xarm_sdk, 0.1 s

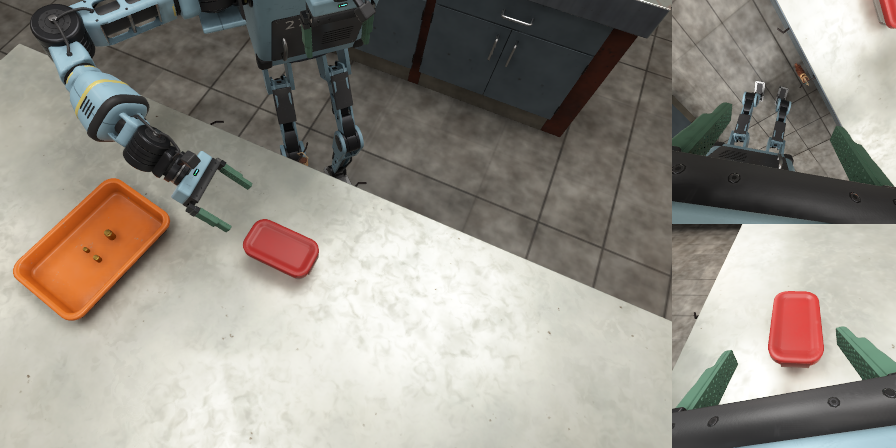R 537 -339 156, 54 63 -55, 81 -56 16, 110. L 363 -48 361, 0 0 -100, 0 -100 0, 110. Camera 1036 -293 1018, -40 15 -90, 33 95 1
right.set_servo_cartesian([537.2, -338.9, 155.8, 164.0, -54.9, 68.7])
right.set_gripper_position(850)
left.set_servo_cartesian([362.6, -48.4, 361.4, 180.0, 0.0, 0.1])
left.set_gripper_position(850)

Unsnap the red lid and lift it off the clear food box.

right.set_servo_cartesian([541.8, -340.5, 151.9, 171.7, -55.6, 58.3])
left.set_servo_cartesian([362.6, -48.4, 361.3, 180.0, 0.0, 0.0])
